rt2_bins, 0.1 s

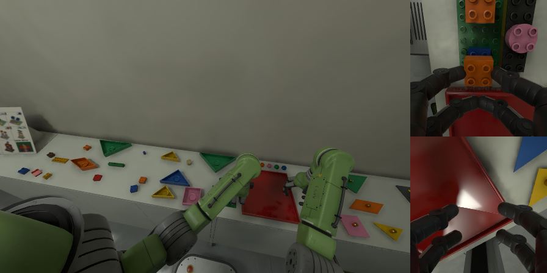R 439 -328 114, 0 0 -100, -53 -85 0, 44, tips 18 -30 146, 18 30 146, -18 29 146, -18 -29 146. L 410 -80 66, 0 0 -100, 100 1 0, 25, tips 19 20 146, 18 -21 146, -18 -5 141, -18 5 141. Base. Camera 113 14 722, 71 13 -70, 18 -98 0

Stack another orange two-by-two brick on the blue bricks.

0 128 128 128 128 128 128 167 128 128 128 128 128 128 128 128 128 128 128 128 128 130 128 128 128 128 235 128 128 128 128 128 128 128 128 128 128 128 128 128 128 128
